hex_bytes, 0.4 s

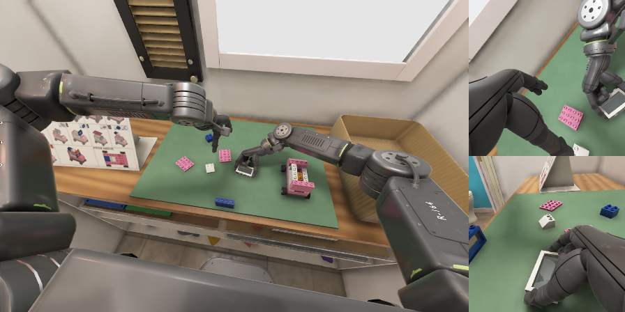R 38 509 330, -29 73 -61, -90 0 43, 41, tips 12 2 105, 12 74 106, 5 37 58, -8 34 52, -17 33 47. L -39 356 353, 0 100 0, -41 0 -91, 81, tips 12 10 103, 20 -89 104, 5 -90 105, -9 -34 56, -18 -33 50. Base. Head 8 51. Camera 538, 0 78 62, 100 0 0

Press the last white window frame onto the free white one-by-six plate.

88A7FA75A81235D7EDAC38008008008008008008008017D98017FF7F07FA8017E5800800800800800800000800800800800800800800800800800800800800800800800800800800800
